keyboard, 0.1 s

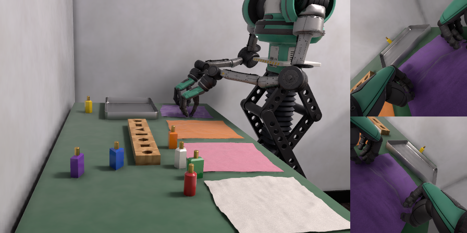R 55 354 1684, 1 100 -4, -94 0 -35, 16, tips 15 20 125, 21 48 125, 4 55 125, -12 50 122, -28 54 110. L 78 354 1494, -2 100 3, 100 2 -6, 6, tips 15 -32 124, 21 -55 126, 4 -52 126, -12 -52 122, -28 -53 110. Base. Camera 370, 1 24 97, 100 -5 0

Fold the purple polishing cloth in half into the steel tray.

R> x16 middle 0 -3 0 little 0 -1 -1 L> x6 thumb 0 -2 0 index 0 3 0 middle 0 2 0
